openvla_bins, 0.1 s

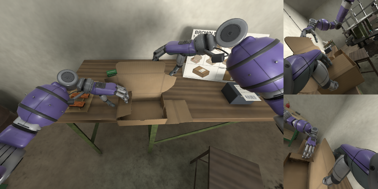R 89 -108 452, -31 52 79, -85 -52 1, 63, tips 15 8 124, 21 86 125, 4 86 125, -13 87 121. L -107 38 526, 41 59 70, -91 32 27, 57, tips 15 -11 125, 21 -83 125, 4 -83 125, -12 -84 121. Base. Head 0 48. Camera 1306, 0 -67 -74

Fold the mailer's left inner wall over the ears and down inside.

128 128 128 128 128 128 167 128 128 128 128 128 128 128 128 128 128 128 128 130 129 130 126 127 131 151 128 128 128 128 128 128 128 128 128 128 128 128 128 128 128 128 128
